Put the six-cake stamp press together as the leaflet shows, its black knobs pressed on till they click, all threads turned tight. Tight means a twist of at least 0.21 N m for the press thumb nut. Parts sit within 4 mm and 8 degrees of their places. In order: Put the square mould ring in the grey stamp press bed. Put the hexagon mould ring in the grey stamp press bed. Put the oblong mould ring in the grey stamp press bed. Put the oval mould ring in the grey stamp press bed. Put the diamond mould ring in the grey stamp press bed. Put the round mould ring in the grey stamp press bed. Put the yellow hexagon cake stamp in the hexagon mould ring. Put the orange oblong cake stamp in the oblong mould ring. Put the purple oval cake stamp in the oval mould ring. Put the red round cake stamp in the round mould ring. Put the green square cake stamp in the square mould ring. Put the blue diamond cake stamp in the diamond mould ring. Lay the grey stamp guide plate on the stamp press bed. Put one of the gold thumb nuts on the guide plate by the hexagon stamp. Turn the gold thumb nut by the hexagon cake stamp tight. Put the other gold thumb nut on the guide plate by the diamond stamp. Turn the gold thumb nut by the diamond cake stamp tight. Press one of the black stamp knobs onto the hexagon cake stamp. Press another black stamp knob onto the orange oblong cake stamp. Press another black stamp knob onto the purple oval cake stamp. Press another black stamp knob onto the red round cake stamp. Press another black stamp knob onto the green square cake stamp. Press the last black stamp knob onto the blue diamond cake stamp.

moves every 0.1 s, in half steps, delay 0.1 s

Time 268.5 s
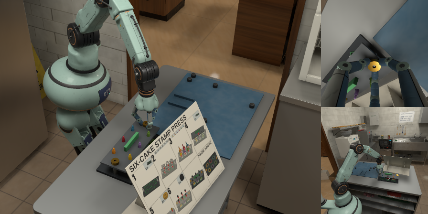C537 R488781590500600499592500460022t500481646i516510645m484511646e451667650

R500500500501606497500
R500498500500610500500
R501498502500610500500
R501500502499608498500
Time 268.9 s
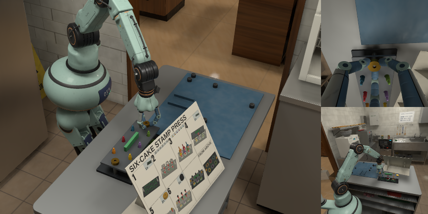C537 R488781589499600500534500406022t500481646i516510645m484511646e451667650

R500500500499594498500m523482484
R500498500500582500500
R501500502500564500500
R501500502499552498500
